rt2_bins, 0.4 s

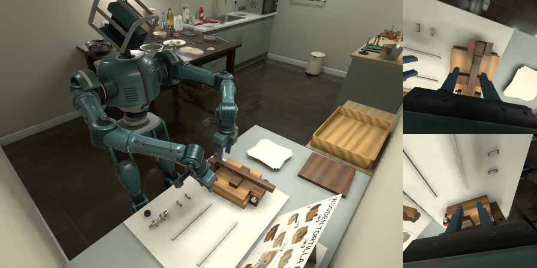R 604 -63 138, -2 33 -94, -100 -5 0, 32. L 558 86 180, -1 0 -100, -11 99 0, 48. Base. Camera 1020 -503 824, -57 57 -59, 70 71 1

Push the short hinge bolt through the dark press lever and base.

0 128 128 128 128 128 128 181 128 128 128 128 128 128 143 122 158 88
